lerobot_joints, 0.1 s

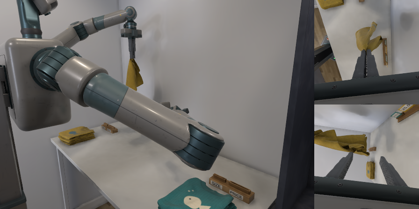R joints 44 55 -65 118 -74 18 -136, 559 -71 285, 33 91 -24, -9 -22 -97, 79. L joints 123 32 -100 75 -65 105 -46, 651 238 597, 0 1 -100, 100 0 0, 3. Torso joints 841. Base. Camera -114 -859 582, 64 73 -22, 75 -66 -2
{"right_j1.pos": 43.7, "right_j2.pos": 55.3, "right_j3.pos": -64.9, "right_j4.pos": 118.3, "right_j5.pos": -74.3, "right_j6.pos": 17.9, "right_j7.pos": -135.7, "right_grip.pos": 61, "left_j1.pos": 123.0, "left_j2.pos": 32.0, "left_j3.pos": -99.6, "left_j4.pos": 75.0, "left_j5.pos": -65.4, "left_j6.pos": 105.1, "left_j7.pos": -46.3, "left_grip.pos": 3, "t1.pos": 840.5, "forward.pos": 0.0, "left.pos": 0.0, "turn_left.pos": 0.0}

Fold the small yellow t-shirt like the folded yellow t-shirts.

{"right_j1.pos": 43.6, "right_j2.pos": 55.3, "right_j3.pos": -64.7, "right_j4.pos": 118.3, "right_j5.pos": -74.1, "right_j6.pos": 17.9, "right_j7.pos": -135.9, "right_grip.pos": 61, "left_j1.pos": 122.9, "left_j2.pos": 32.0, "left_j3.pos": -99.6, "left_j4.pos": 74.8, "left_j5.pos": -65.4, "left_j6.pos": 105.1, "left_j7.pos": -46.5, "left_grip.pos": 4, "t1.pos": 840.5, "forward.pos": 0.0, "left.pos": 0.1, "turn_left.pos": 0.0}
